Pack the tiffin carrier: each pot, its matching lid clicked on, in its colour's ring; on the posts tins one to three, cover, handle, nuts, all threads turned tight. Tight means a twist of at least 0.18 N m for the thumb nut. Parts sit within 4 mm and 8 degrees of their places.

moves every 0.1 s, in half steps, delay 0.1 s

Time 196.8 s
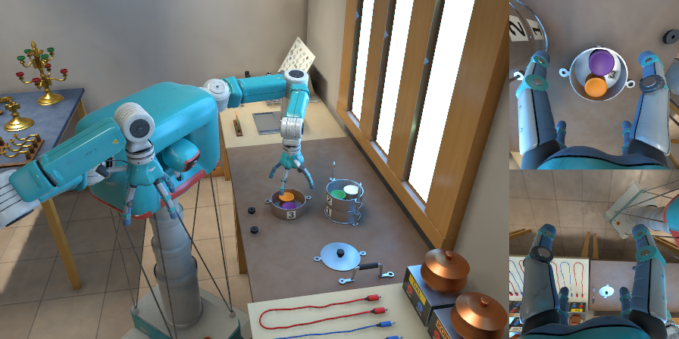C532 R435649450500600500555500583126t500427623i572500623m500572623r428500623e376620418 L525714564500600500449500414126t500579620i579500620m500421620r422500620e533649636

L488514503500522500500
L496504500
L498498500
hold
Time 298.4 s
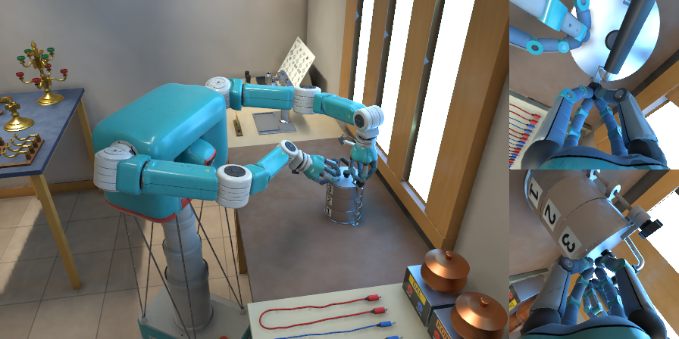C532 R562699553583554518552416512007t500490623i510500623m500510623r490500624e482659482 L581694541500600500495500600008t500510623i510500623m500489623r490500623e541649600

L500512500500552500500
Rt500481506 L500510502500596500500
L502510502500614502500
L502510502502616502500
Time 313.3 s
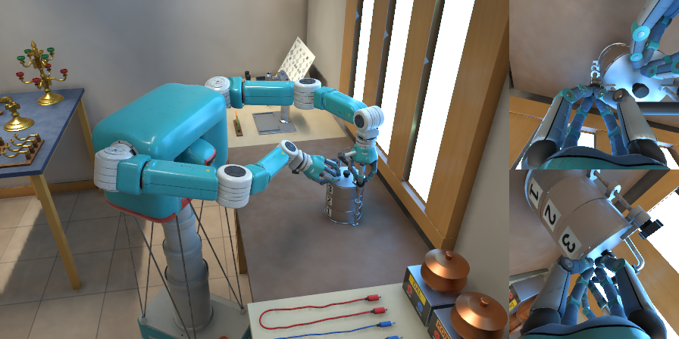C532 R562699553583554518552416512007t500490622i510500623m500510623r490500624e482659482 L581695541500600500405500533009t500510623i513500625m500488624r488500624e541644601

L500500502500384500500
L500498500500384500500i498500499
L500498500500384500500
L500498500500384500500
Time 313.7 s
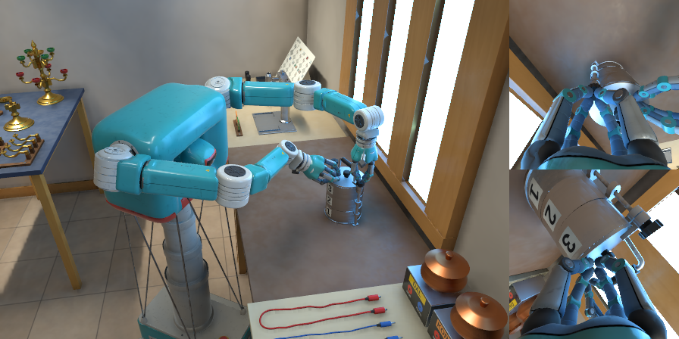C532 R562699553583554518552416512007t500490623i510500623m500510623r490500624e482658482 L581694541500600500412500453008t500510623i511500624m500489624r489500624e541645601

L500498502500384500500
L500498502500384500500
L500500500500384500500
L500500500498386500500
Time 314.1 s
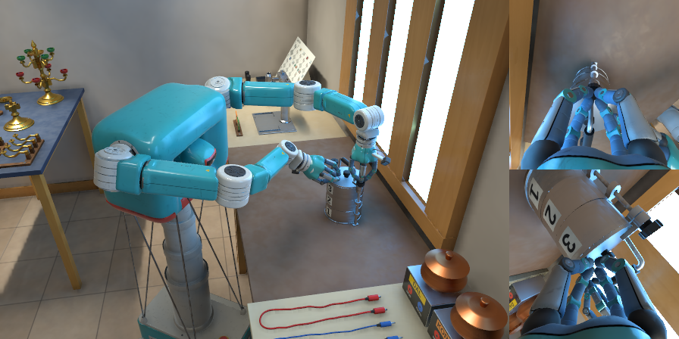C532 R562699553583554518552416512007t500490623i510500623m500510623r490500624e482659482 L581694541500600500480500402008t500510623i511500624m500489624r489500624e541645601

L500498500500384500500
L500498502500384500500
L500498500500384500500
L500498502500386500500
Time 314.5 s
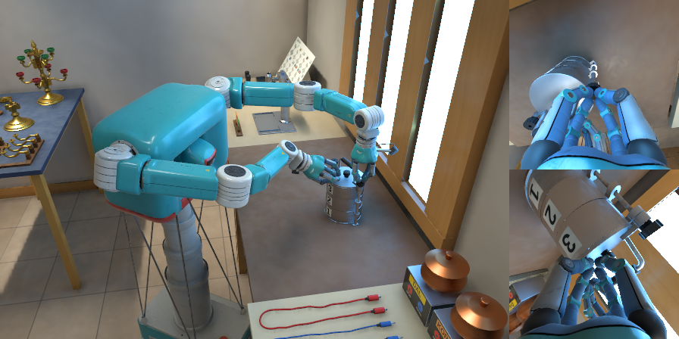C532 R562699553583554518552416512007t500490623i510500623m500510623r490500624e482659482 L581694541500600500562500422008t500510623i510500624m500489624r489500624e541646601

L500498500500384500500
L500500500500384500500
Rt500485506 L500500500500386500500
L500498500500384500500
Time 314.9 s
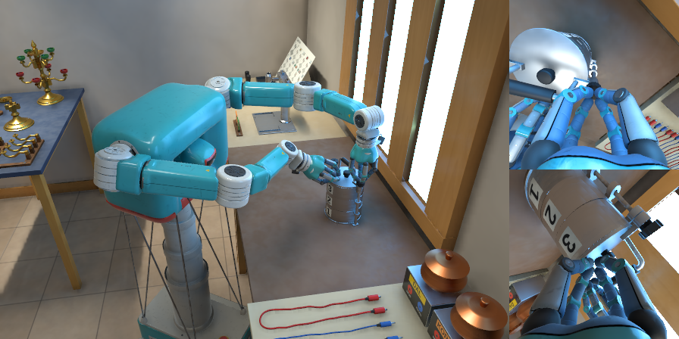C532 R562699553583554518552416512007t500490623i510500623m500510623r490500624e482659482 L581694541500600500600500507008t500510623i510500624m500489624r489500624e541646601

L500498500500384500500
L500498502500384500500
L500498502500384500500
Rt500484505 L500498500500386500500
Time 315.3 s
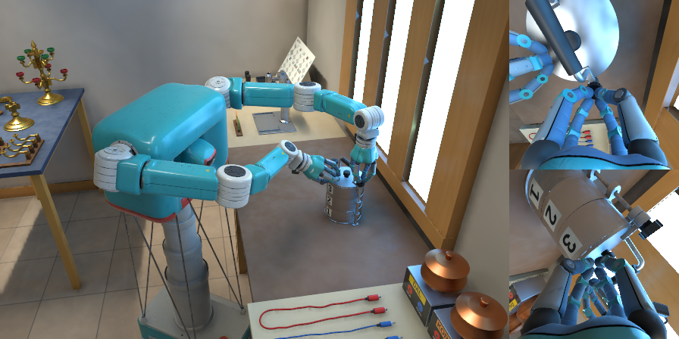C532 R562699553583554518552416512006t500491623i510500623m500510623r490500624e482659482 L581694541500600500567500574008t500510623i510500624m500489624r489500624e541646601

L500500500498394500500
L500508500498436500500
L502516502500492500500
L500512500502552500500
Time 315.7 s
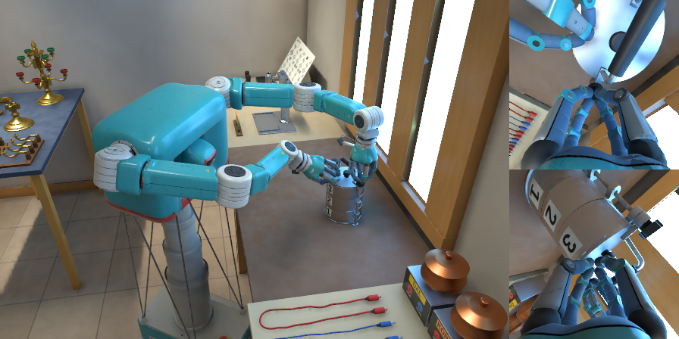C532 R562699553583554518552416512006t500491623i510500623m500510623r490500624e482659482 L581695541500600500493500600008t500510623i510500624m500489624r489500624e541647601

L500512502502596500500
Rt500484504 L502512502502614500500
L502512502502616500500e500510500
L502510502502618500500m500499500
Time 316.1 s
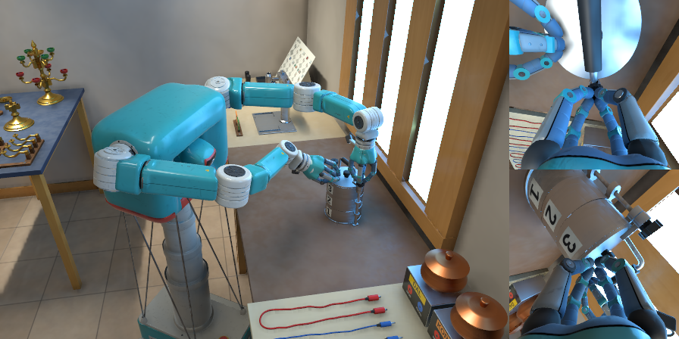C532 R562699553583554517552416512006t500490623i510500623m500510623r490500624e482659482 L581695540500600500548500588006t500510623i510500623m500490623r490500623e541647601

L502510502502618500500
L504510502500618500500
L504510502500620500500
L502510502502618500500t500501501i502500501
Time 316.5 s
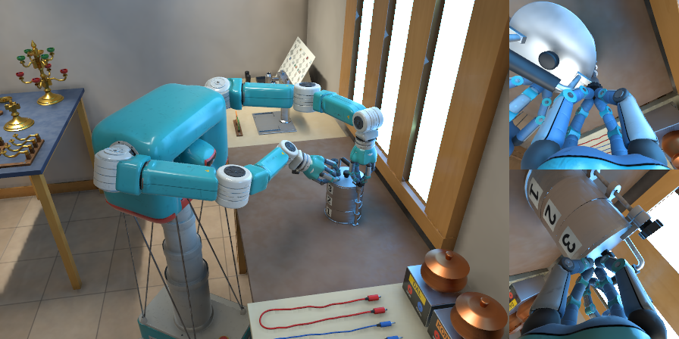C532 R562699553583554518552416512007t500490622i510500623m500510623r490500624e482659482 L581695540500600500598500520006t500510623i509500623m500490623r491500623e541647601

L502510502502618500500
L504510502502618500500r498500501
L504510502500618500500t500502501m500499501
Rt500485506 L502510502500618500500i503500501r498500501
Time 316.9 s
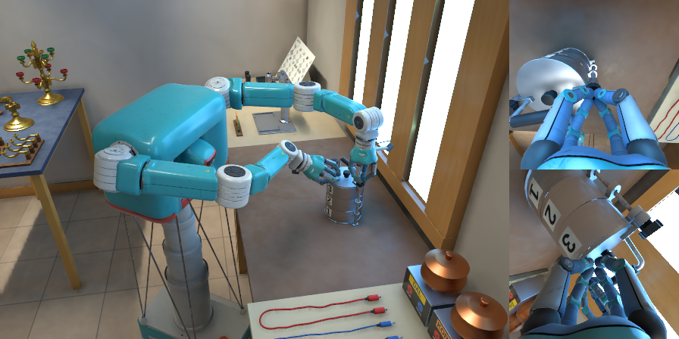C532 R562699553583554517552416512007t500490622i510500623m500510623r490500624e482659482 L581695541500600500585500447006t500509623i509500623m500490623r491500623e541646601

L502510502502618500500t500503501r497500501
L502510502502618500500
L502510504502618500500
L502510504500618500500t500503502m500498502
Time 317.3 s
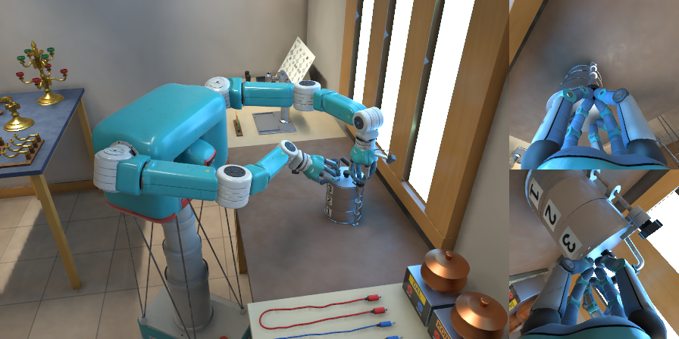C532 R562699553583554518552416512007t500490623i510500623m500510623r490500624e482659482 L581695540500600500503500400005t500509623i510500623m500491623r490500623e541646601

L502510502502620500500i503500502
Rt500485505 L502510502502618500500t500503502r498500502
L502510502502618500500
L502510502502620500500t500504501
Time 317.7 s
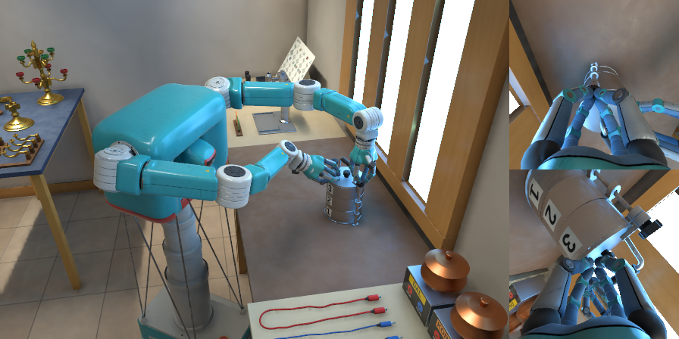C532 R562699553583553517552416512007t500490623i510500623m500510623r490500624e482659482 L581695540501600500434500425005t500510623i510500623m500491623r489500623e541645601

L502510502502620500500m500497501
L502510504502618502500t500503501
L502510502500610502500t500500501
L502510502500570500500t500498499m500497501
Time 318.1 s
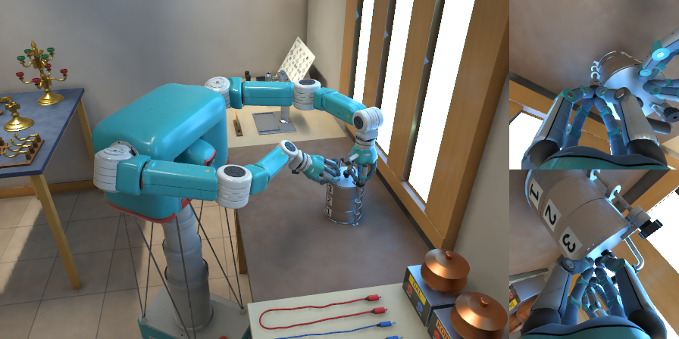C532 R562699553583553518552416512007t500490623i510500623m500510623r490500624e482659482 L581695540501600500400501503009t500513624i510500623m500491623r490500623e541645601

L502510502500528500500t500497499m500497501
Rt500485504 Lm500497501r497500501
Lt500498499m500497501
L502508502t500497499m500497501
